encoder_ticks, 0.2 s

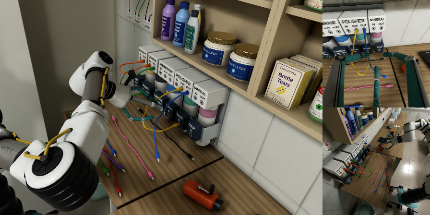R joints 136 68 -106 130 -117 76 13, 585 -262 263, 83 -10 -56, -39 -81 -44, 50, tips 0 -31 199, 27 16 200, -27 16 199. Torso joints 288. Base. Camera 126 -899 780, 51 67 -54, 82 -57 8
3593,2826,839,3529,712,2916,2194,50,0,-31,199,27,16,200,-27,16,199,288,0,0,2048

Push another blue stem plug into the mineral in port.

3614,2835,838,3498,826,2929,2130,50,0,-32,199,27,15,199,-27,16,199,289,0,0,2048
